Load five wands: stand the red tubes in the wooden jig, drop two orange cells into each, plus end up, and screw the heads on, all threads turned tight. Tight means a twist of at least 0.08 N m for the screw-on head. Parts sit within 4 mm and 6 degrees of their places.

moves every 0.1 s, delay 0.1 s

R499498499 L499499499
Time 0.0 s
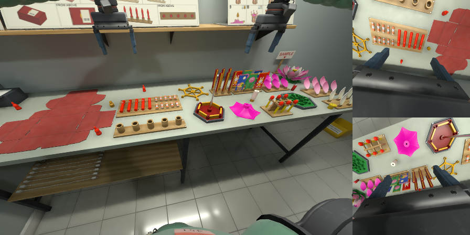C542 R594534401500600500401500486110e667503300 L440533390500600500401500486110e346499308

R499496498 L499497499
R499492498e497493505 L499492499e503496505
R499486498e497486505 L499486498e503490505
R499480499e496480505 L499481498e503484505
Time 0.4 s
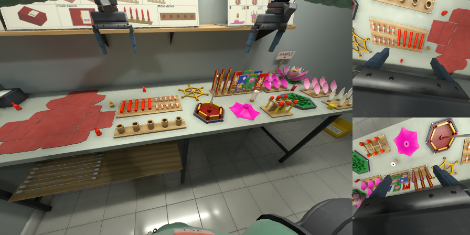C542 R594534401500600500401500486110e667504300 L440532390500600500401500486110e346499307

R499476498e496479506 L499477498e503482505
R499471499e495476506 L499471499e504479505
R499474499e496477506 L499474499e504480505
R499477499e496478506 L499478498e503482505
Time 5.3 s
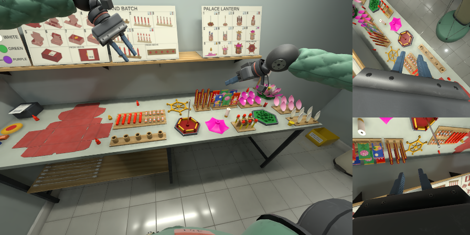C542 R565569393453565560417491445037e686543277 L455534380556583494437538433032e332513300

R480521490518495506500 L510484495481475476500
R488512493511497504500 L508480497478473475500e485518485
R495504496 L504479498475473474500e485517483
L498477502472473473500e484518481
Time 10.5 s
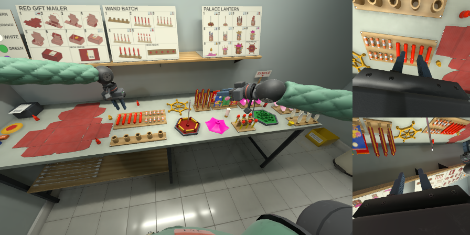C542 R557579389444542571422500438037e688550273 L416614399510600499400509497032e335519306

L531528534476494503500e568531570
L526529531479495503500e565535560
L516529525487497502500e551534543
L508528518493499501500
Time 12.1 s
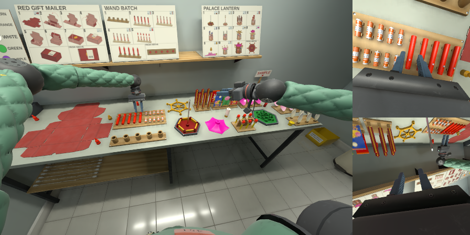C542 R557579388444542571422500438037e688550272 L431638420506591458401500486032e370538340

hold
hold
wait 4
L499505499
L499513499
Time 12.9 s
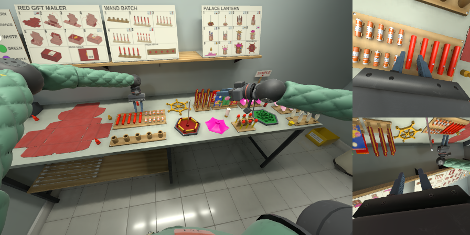C542 R557579388444542571422500438037e688550272 L431638420506591458401500486032e370538340

L499520500500499500500
L498521501e511516507
L498520500
L499515499
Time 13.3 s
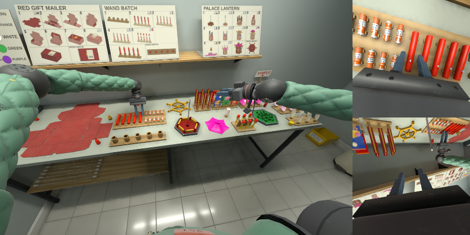C542 R557579388444542571422500438037e688550272 L431646421506591458401500485032e371543341

L499508499501500499500
L499501499501500499468
L499499499
hold
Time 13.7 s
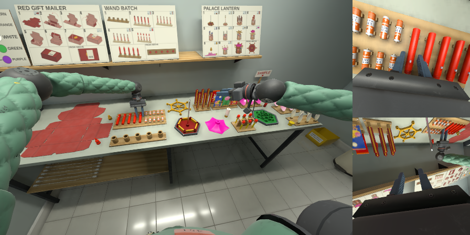C542 R557579388444542571422500438037e688550272 L430650421507591459401500485032e372545342

hold
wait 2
L499497498
L499489498
L500480498
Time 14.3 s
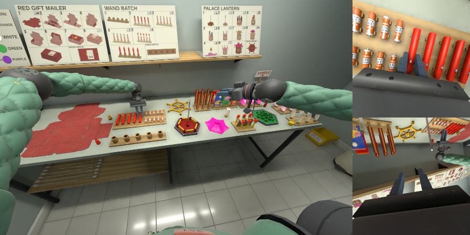C542 R557579388444542571422500438037e688550272 L430650421507591459401500485019e372545342

L502469497503500501500e501484499
L506464493507500501500e495475494
L514469483516500503500e485467486
L523480474525500504500e481463481
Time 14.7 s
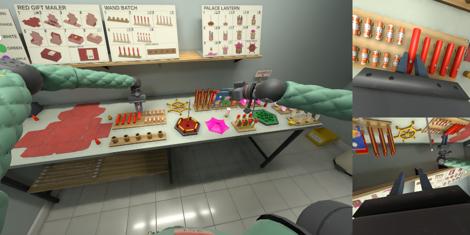C542 R557579388444542571422500438037e688550272 L432638419506593463401500485019e368536339

L530483467532500505500e484458479
L534484463536500505500e492453480
L533484465534500504500
L531484468531501504500
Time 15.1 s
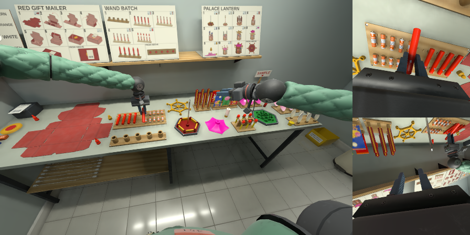C542 R557579388444542571422500438037e688550273 L444631407498600506401499485018e361516329

L527485470528500504500
L527485470529500505500
L526484470529500505500
L529482468531500505500
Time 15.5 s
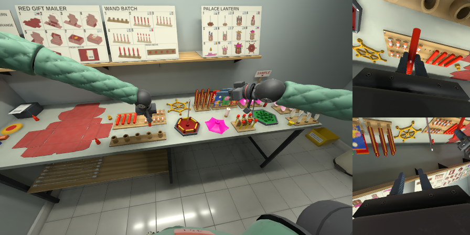C542 R556579389444542571422500438037e688550273 L456625394493587549401500485018e364504327

L533479464534500505500e537513529
L531481465533500504500e542520533
L524487473526500504500e530532529
L514498483516500503500e516537521
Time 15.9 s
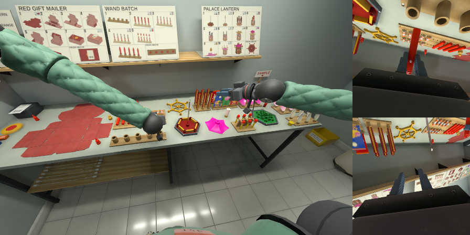C542 R557579389444542571422500438037e688550273 L469618379489556582401500486018e377509337

L504509493508500501500e510529514
L500512497
L499507499
hold
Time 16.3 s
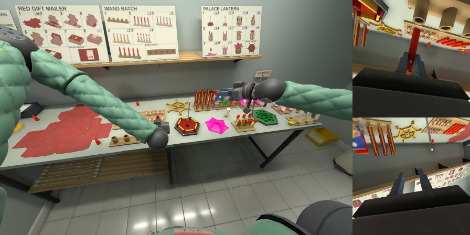C542 R556579389444542571422500438037e687550273 L473620375488542590401501486018e382520343

hold
L499499499
hold
hold
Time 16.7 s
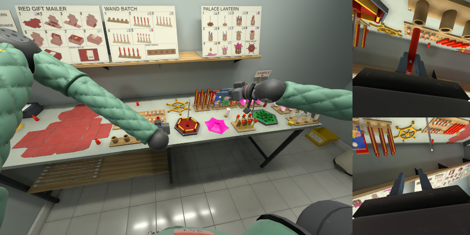C542 R556579389444542571422500438037e687550273 L473620375488542590401501486018e382520343

hold
hold
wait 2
L499505500500499501500
L498511501e498521504
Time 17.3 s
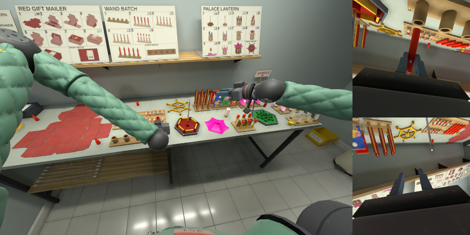C542 R556579389444542571422500438037e687550273 L473620375488542590401501486018e382520343

L499514501e493528504
L499514499e493528503
L499517498
L499522499
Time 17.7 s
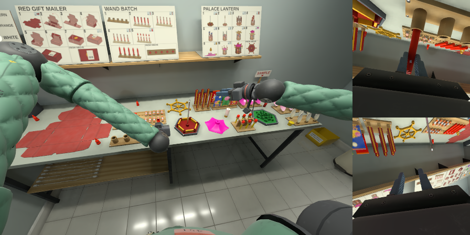C542 R556579389444542571422500438037e687550273 L473626375486542590401500485018e380529344

L500518499
L500512499e505511504
L499506498e506503503
Le502502501
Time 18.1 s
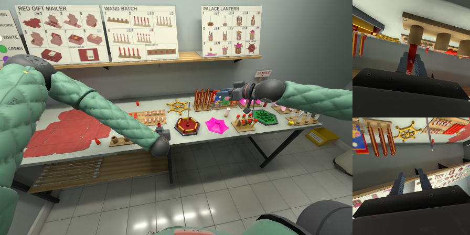C542 R556579389444542571422500438037e688550273 L473634375487542590401500485018e380537346

hold
hold
L499500499499500500514
hold
